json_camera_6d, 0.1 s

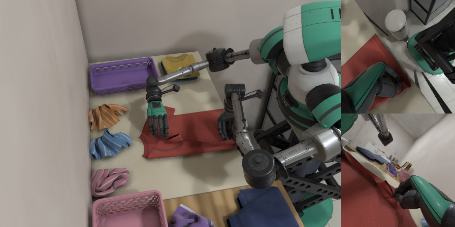R -28 83 1323, 12 98 16, 15 14 -98, 0, tips 15 53 119, 23 53 125, 4 50 123, -12 49 122, -27 51 109. L 254 100 1312, 12 99 8, 15 7 -99, 0, tips 15 -46 121, 18 -58 125, 4 -52 124, -12 -50 122, -28 -52 109. Base. Camera 1772, 0 -72 -69
{"right": {"position": [-0.028, 0.083, 1.323], "rotation": [0.982, -0.140, 0.126, 0.146, 0.140, -0.979], "gripper": 0.000, "thumb": [0.015, 0.053, 0.119], "index": [0.023, 0.053, 0.125], "middle": [0.004, 0.050, 0.123], "ring": [-0.012, 0.049, 0.122], "little": [-0.027, 0.051, 0.109]}, "left": {"position": [0.254, 0.100, 1.312], "rotation": [0.982, -0.128, 0.140, 0.150, 0.066, -0.987], "gripper": 0.000, "thumb": [0.015, -0.046, 0.121], "index": [0.018, -0.058, 0.125], "middle": [0.004, -0.052, 0.124], "ring": [-0.012, -0.050, 0.122], "little": [-0.028, -0.052, 0.109]}, "base": [0.000, 0.000, 0.000]}

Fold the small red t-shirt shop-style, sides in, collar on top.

{"right": {"position": [-0.028, 0.087, 1.326], "rotation": [0.982, -0.136, 0.131, 0.148, 0.124, -0.981], "gripper": 0.000, "thumb": [0.019, 0.070, 0.108], "index": [0.020, 0.038, 0.117], "middle": [0.005, 0.045, 0.121], "ring": [-0.012, 0.049, 0.122], "little": [-0.027, 0.051, 0.109]}, "left": {"position": [0.253, 0.100, 1.312], "rotation": [0.982, -0.129, 0.142, 0.151, 0.067, -0.986], "gripper": 0.000, "thumb": [0.019, -0.069, 0.109], "index": [0.020, -0.039, 0.118], "middle": [0.005, -0.047, 0.121], "ring": [-0.012, -0.050, 0.122], "little": [-0.028, -0.053, 0.109]}, "base": [0.000, 0.000, 0.000]}
